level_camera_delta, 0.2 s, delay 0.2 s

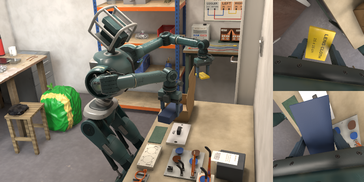R 126 760 1371, 1 100 1, 86 0 -51, 68. L 396 789 1924, 0 100 -1, -95 0 -31, 59. Base. Camera 940, -2 42 91, 100 6 0

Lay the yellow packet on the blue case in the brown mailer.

R500500500500500500497 L500500500500500500498 B423447597
